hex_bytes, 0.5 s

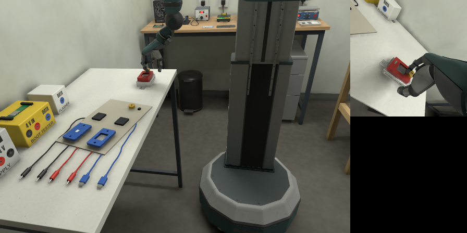R -132 424 1088, 0 100 0, -97 0 24, 29, tips 15 14 124, 20 72 125, 6 43 74. Base. Camera 1334, -4 53 85, 100 7 0

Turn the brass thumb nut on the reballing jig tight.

7EA87D8068007FE8119FC8008008007C88617F5800800800800800800
